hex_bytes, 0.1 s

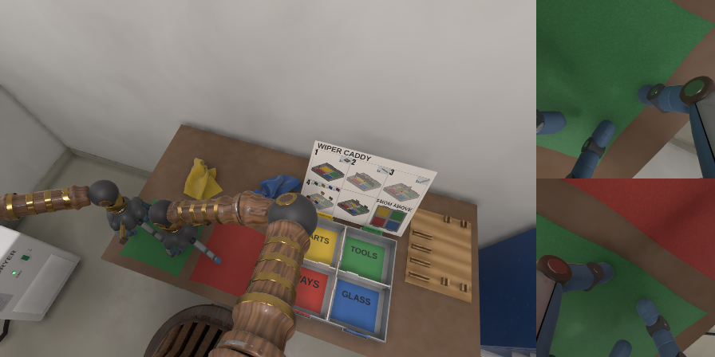R -302 1059 306, 0 100 0, -53 0 -85, 45, tips 0 -33 179, 146 0 157, 0 32 179, -144 0 160. L -495 1060 370, 0 100 0, -53 -1 -85, 45, tips 0 32 179, 144 0 159, 0 -32 179, -146 0 158. Base. Camera 1090, 0 88 48, 100 0 0

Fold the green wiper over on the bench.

8017FF816800800800C4B8008008008008008008008008008008008007FE7F9817800800800C5A800800800800800800800800800800800800800800800
